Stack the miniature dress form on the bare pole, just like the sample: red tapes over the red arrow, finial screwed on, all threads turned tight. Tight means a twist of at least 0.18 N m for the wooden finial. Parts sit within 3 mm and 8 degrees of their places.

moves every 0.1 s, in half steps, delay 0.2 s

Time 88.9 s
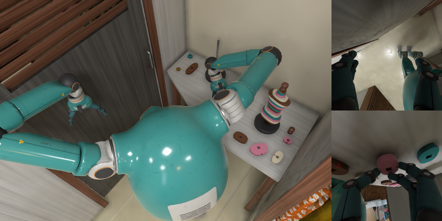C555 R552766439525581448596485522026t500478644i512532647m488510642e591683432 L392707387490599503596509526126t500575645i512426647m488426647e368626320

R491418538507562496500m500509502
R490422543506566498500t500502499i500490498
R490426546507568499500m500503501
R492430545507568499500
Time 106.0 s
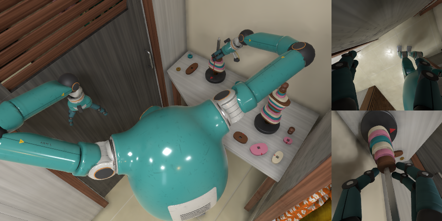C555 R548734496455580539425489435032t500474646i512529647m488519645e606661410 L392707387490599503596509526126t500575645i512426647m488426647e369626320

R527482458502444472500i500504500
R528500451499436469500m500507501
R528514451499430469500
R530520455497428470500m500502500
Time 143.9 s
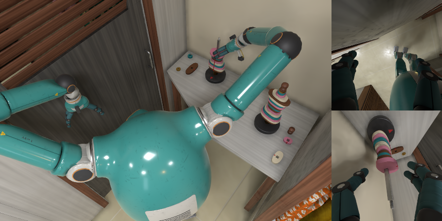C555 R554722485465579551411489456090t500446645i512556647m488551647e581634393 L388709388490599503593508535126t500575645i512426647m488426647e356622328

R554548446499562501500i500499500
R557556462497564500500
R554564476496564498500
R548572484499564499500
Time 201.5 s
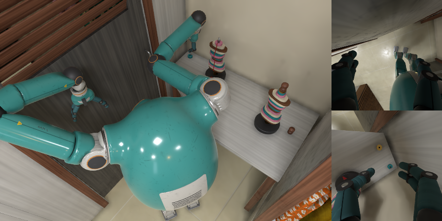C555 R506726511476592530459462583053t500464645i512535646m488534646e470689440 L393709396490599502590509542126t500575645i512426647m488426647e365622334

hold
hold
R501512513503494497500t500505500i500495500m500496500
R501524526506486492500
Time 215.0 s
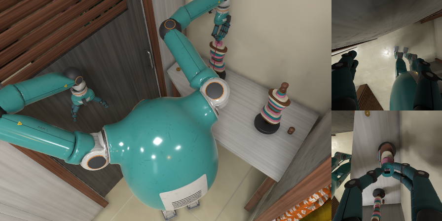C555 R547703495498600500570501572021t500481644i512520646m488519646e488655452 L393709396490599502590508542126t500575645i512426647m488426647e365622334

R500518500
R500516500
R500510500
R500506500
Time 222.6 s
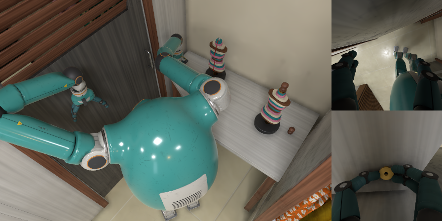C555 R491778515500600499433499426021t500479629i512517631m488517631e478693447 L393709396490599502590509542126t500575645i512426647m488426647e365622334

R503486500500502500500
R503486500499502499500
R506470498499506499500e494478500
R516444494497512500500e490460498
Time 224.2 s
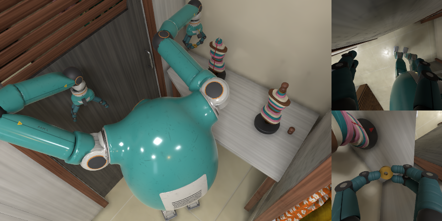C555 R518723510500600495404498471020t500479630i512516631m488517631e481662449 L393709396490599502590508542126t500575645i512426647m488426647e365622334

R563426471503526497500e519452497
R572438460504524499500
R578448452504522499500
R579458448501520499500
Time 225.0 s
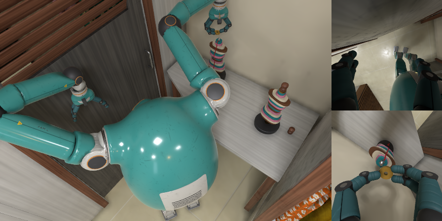C555 R546698496500600500400500504020t500479630i512516631m488517630e489647449 L393709396490599502590509542126t500575645i512426647m488426647e365622334

hold
hold
hold
hold
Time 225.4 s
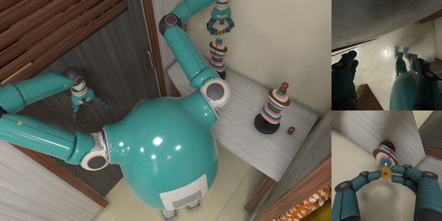C555 R546698496500600500400500503020t500479630i512516631m488517630e489647449 L393709396490599502590509542126t500575645i512426647m488426647e365622334

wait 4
R497510500500500492500
R497518500499500484500
R499522501499500484500
R500518500499500490500
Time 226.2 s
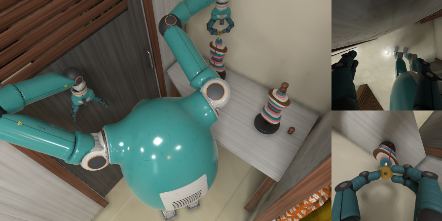C555 R546699496504600500400504503020t500479630i512516631m488517630e486650448 L393709396490599502590509542126t500575645i512426647m488426647e365622334

R500518500
R500518500501500499500
R501520501
R500518500
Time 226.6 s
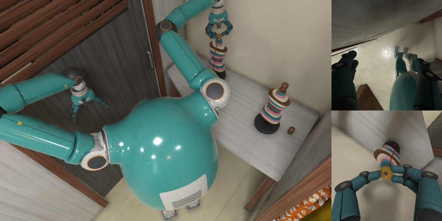C555 R546703496510599499401510503020t500479630i512516631m488517630e483654448 L393709396490599502590509542126t500575645i512426647m488426647e365622334

R500518500
R500518500e499502501
R500514500
R500506500
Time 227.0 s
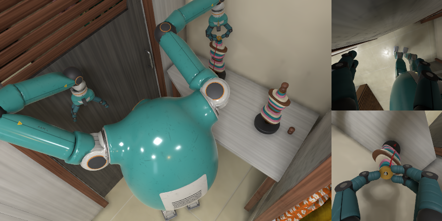C555 R546707496510599500401510503020t500479630i512516631m488516630e483655449 L393709396490599502590508542126t500575645i512426647m488426647e365622334

hold
hold
Rt500502499i500498499m500499499
R499500501t500500501i500499500m500499500
Rt500498500i500502500m500502500
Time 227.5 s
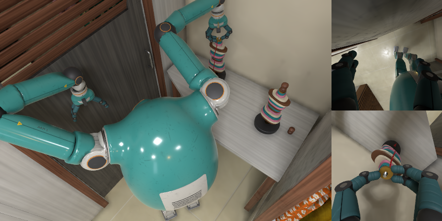C555 R546708496510599500401510503020t500479630i512516631m488516630e483655449 L393709396490599502590508542126t500575645i512426647m488426647e365622334

R500498500t500497500i500503500m500503500
R500484497500502500500t500495500i500505500m500505500
R502468493500504500500t500493500i500510500m500509500
R508456482501508499500i500509500m500509500
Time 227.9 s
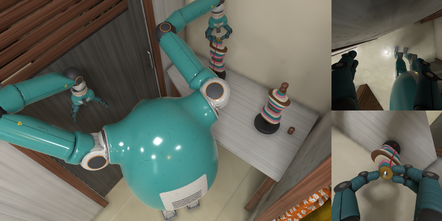C555 R546707496510599500401510504026t500476630i512519631m488519630e483655448 L393709396490599502590509542126t500575645i512426647m488426647e365622334

R519454470503512500500i500507500
R537468448503520500500t500499500
R557484428503526500500
R570506422504530502500e522484507
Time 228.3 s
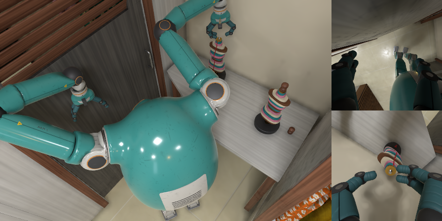C555 R550699489511599501401510513040t500471630i512527631m488527630e483650447 L392709396490599502590508542126t500575645i512426647m488426647e365622334

R575522428504532504500
R569526436500528506500
R560524444500522506500
R544516456498516504500
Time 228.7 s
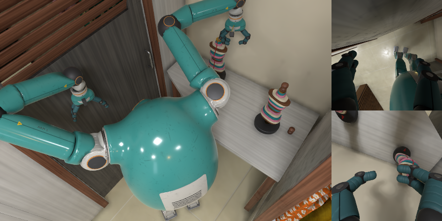C555 R566702474507600501407507535040t500471630i512528631m488528630e490648450 L393709396490599502590508542126t500575645i512426647m488426647e365622334

R529510466500510503500
R514506482
hold
hold
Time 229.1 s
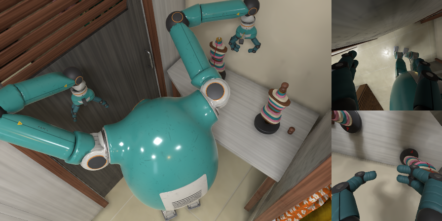C555 R572704466505600501410504542040t500471630i512528631m488528630e496647453 L393709396490599502590508542126t500575645i512426647m488426647e365622334

hold
B497498496
B488491485
B476483471
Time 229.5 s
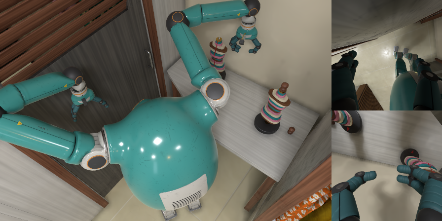C555 R573704466505600500410505543040t500471630i512528631m488528630e497647452 L393709396490599502591508542126t500575645i512426647m488426647e365622335

B466477460
B463476456
B468478460
B478485472
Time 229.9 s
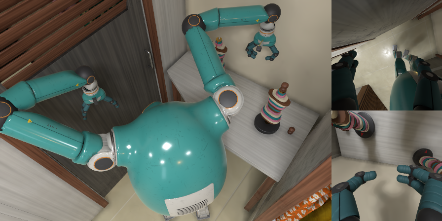C555 R597705446505600500415504552040t500471630i512528631m488528630e519647441 L411709395490599503594509532126t500575645i512426647m488426647e376622337

B490493488
R493498507
hold
hold
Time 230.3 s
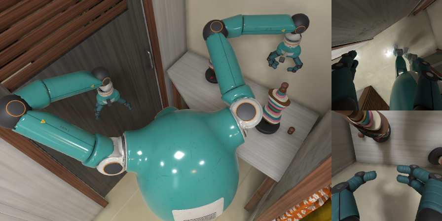C555 R607704435505600500417504556040t500471630i512528631m488528630e530647434 L419709394490599504596509527126t500575645i512426647m488426647e381622338

hold
hold
hold
hold
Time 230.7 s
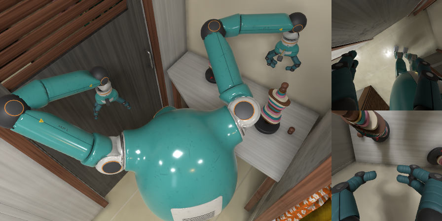C555 R607704436505600500417504556040t500471630i512528631m488528630e529647434 L418709395490599504596509527126t500575645i512426647m488426647e381622338

hold
Rt500495506i500506506m500506506
Rt500482514i500520514m500520514
Rt500468516i500535516m500536516
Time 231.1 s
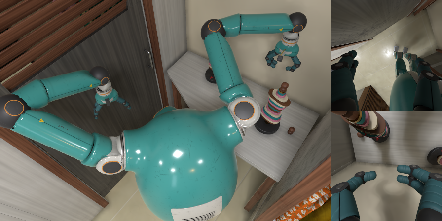C555 R607704436505600500417504556042t500470631i512529632m488529632e529647434 L418709395490599504596509527126t500575645i512426647m488426647e381622338

Rt500462510i500538510m500539510
Rt500474503
Rt500484499i500513499
hold
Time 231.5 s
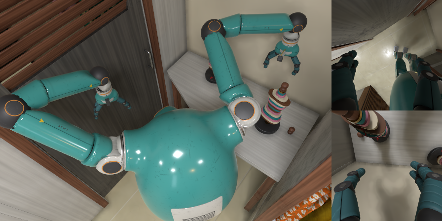C555 R607704436505600500417505556121t500432647i512570647m488571647e529647434 L418709395490599504596508527126t500575645i512426647m488426647e381622338

Rm500501500
R501498499t500504500i500496500m500496500
R505486490t500512500i500488500m500488500
R510470478
R513452467t500510499i500489499m500490499
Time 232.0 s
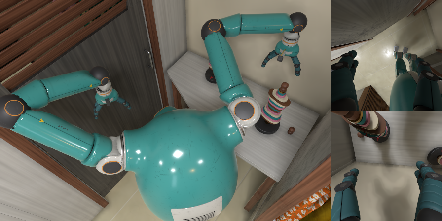C555 R607703435505600499417505556121t500430646i512568647m488569647e530646434 L418709395490599504596509527126t500575645i512426647m488426647e381622338

R514434461t500507499i500489499m500490499
R507418459t500506500i500489500m500489500
R502410460t500505500i500488500m500488500
R501418462t500506500i500487500m500487500
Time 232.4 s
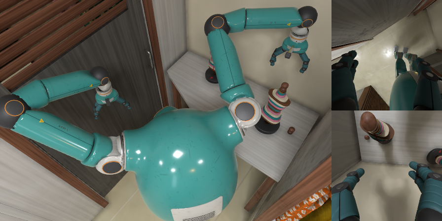C555 R610690428505600500417504556096t500442646i512554646m488555646e532638431 L418709395490599504596509527126t500575645i512426647m488426647e381622338

R503438465t500507500i500488500m500488500
R507468472t500508500i500488500m500488500
R515498478t500509500i500488500m500488500
R528534475t500509500i500488500m500488500
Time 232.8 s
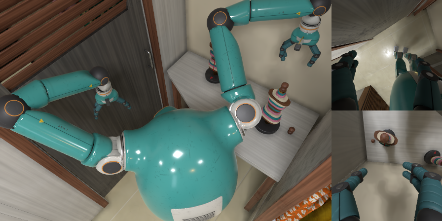C555 R611676420505600500417504556074t500449646i512540646m488541647e534630426 L418709395490599504596508527126t500575645i512426647m488426647e381622338

R540562470t500509500i500490500m500489500
R544580474497502503500t500509500i500495500m500495500
R545590481497504503500t500511500i500497500m500496500
R542594484500510506500t500512500i500498500
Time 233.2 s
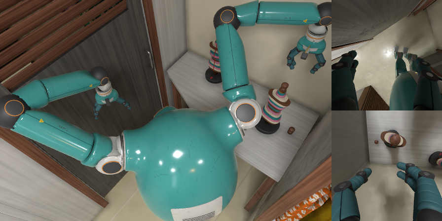C555 R618687415504600499417504556052t500459646i512528647m488529647e542632429 L418709395490599504596508527126t500575645i512426647m488426647e381622338

R538596485504518510500t500501500i500498500m500497500
R534598484508526515500t500504499i500494499m500494499
R528598480509530513500i500499500m500499500
R521598473509532510500t500508498i500497499m500497499
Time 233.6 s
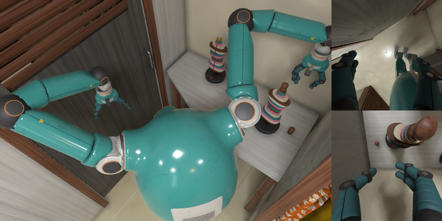C555 R626708412496600501425496566042t500467646i512526646m488526646e558639432 L418709395490599504596508527126t500575645i512426647m488426647e381622338

R516596470508532506500t500502500i500502500m500502500
R507580469506526500500t500502500i500499500m500499500
R503564470503520497500t500500501i500503501m500502501
R500558470502516496500
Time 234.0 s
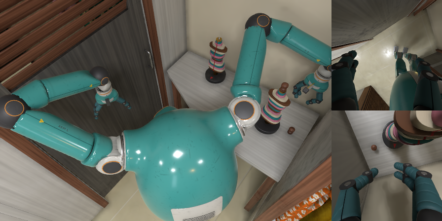C555 R630728406491599508442489581036t500472645i512524646m488525646e571645433 L418709395490599504596508527126t500575645i512426647m488426647e381622338

R499560469499516496500
R497560470496514496500i500501500m500501500
R497560473496514496500
R496558477495516497500
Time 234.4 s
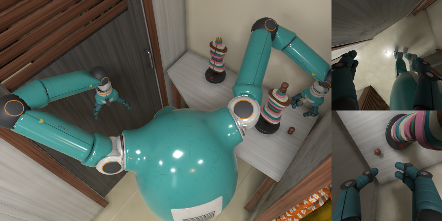C555 R629741399495600508451490587037t500472645i512526647m488526647e577650433 L418709395490599504596508527126t500575645i512426647m488426647e381622338

R495552483493516498500
R496542487494512500500
R498534489496510498500
R498526491496510498500
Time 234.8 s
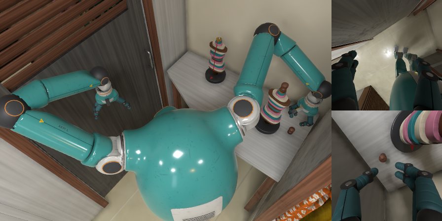C555 R629753395497600505461495592037t500472645i512527647m488526647e581657433 L418709395490599504596508527126t500575645i512426647m488426647e381622338

R498522491496508498500
R498522494496506498500
R498524494496508498500e503508500
R499518499
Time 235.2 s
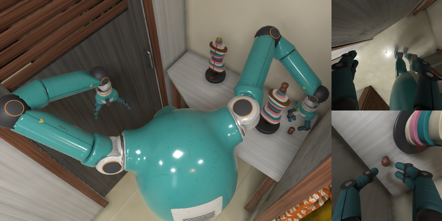C555 R628758393498600502467498594037t500472645i512527647m488526647e581660434 L418709395490599504596508527126t500575645i512426647m488426647e381622338

R500510500499502499500
R500504500
hold
hold
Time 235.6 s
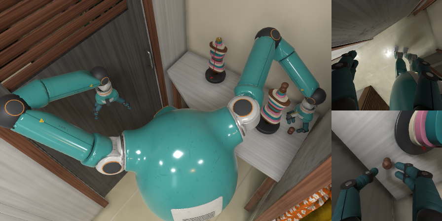C555 R628761393499600500469499595037t500472645i512527647m488526647e582661434 L418709395490599504596509527126t500575645i512426647m488426647e381621338

hold
R500512500
R500526500
R501532499
R499530499t500504500i500496500m500496500
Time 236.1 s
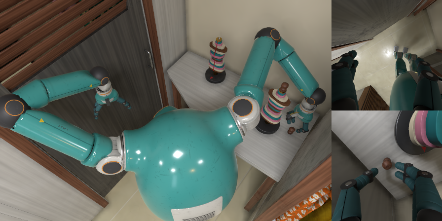C555 R628762393499600501469499595037t500472645i512527647m488526647e583663434 L418709395490599504596508527126t500575645i512426647m488426647e381621338

R499524499t500510500i500495500m500495500
R500516500t500505500i500495500m500495500
R500508500t500505500i500495500m500495500
R500506500t500503500i500495500m500495500
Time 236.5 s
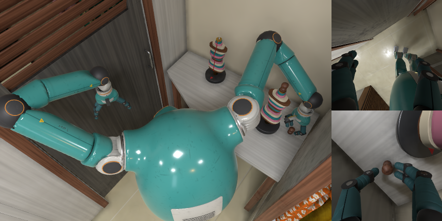C555 R628768393499600501469499595028t500478645i512523647m488523647e584666434 L418709395490599504596508527126t500575645i512426647m488426647e381622338

Rt500502500i500499500m500499500
Rt500506498i500496498m500496498
Rt500511496i500493497m500492497
R500496500t500513495i500491497m500490497
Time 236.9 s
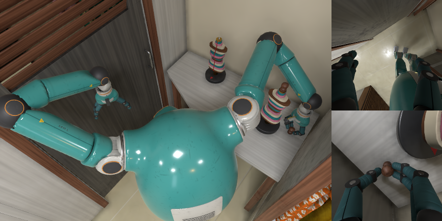C555 R628769393499600501469499595022t500480645i512520647m488520647e585666433 L418709395490599504596508527126t500575645i512426647m488426647e381622338

R501482501501498501500
R500464503503494500500i500491498
R501440507506490500500
R504422513508486500500
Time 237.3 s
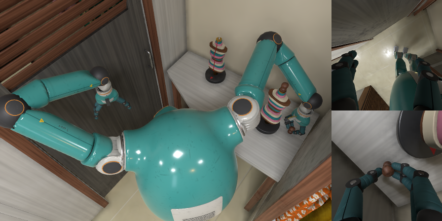C555 R628767393499600501468499595018t500483645i512518646m488518646e584664433 L418709395490599504596509527126t500575645i512426647m488426647e381621338

R507408520508480500500
R510400526508478500500
R510398529511476501500
R511398533511474501500
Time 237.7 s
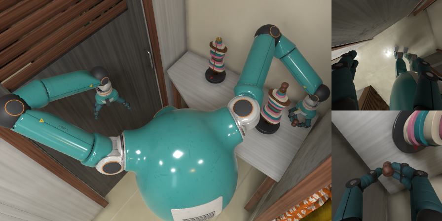C555 R629749397499600507457493590018t500483645i512518646m488518646e578653433 L418709395490599504596509527126t500575645i512426647m488426647e381621338

R505402539510472499500
R495404545509472498500
R481410551510470496500
R468416558509470495500
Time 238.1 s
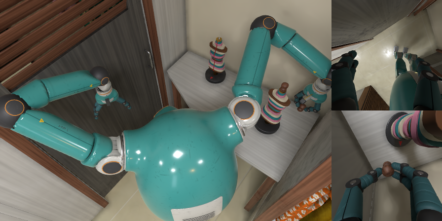C555 R630728404497599514440487579018t500483645i512518646m488518646e570642431 L418709395490599504596509527126t500575645i512426647m488426647e381621338

R455428561507470496500
R442438565504468496500t500510496i500492497
R432450566504468496500
R425458567505468493500
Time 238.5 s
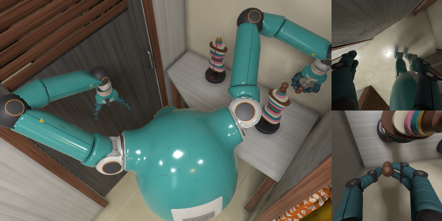C555 R623710417497598519424485563018t500483645i512518646m488518646e554634430 L418709395490599504596509527126t500575645i512426647m488426647e381621338

R424464568503468495500e403486485
R424468571500468494500
R426472574500468494500
R429476577500468494500
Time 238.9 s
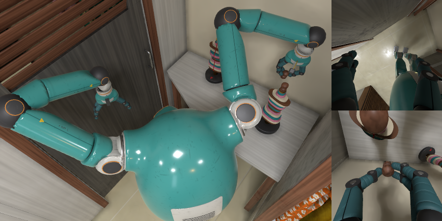C555 R606701431497598520410488543018t500483645i512518646m488518646e533632427 L418709395490599504596509527126t500575645i512426647m488426647e381622339

R433478581498468494500
R437482586495468494500
R441486590495468494500
R445490595495470494500
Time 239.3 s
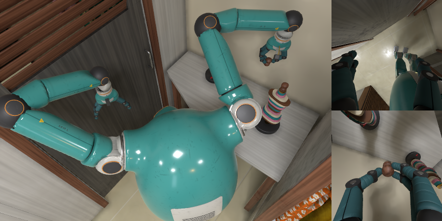C555 R591696447497598518402494521018t500483645i512518646m488518646e518636424 L418709395490599504596509527126t500575645i512426647m488426647e381622338

R448492595493472495500
R446494593492472497500e495516507
R441492590492472497500e498512507
R434488585492474497500e500514508
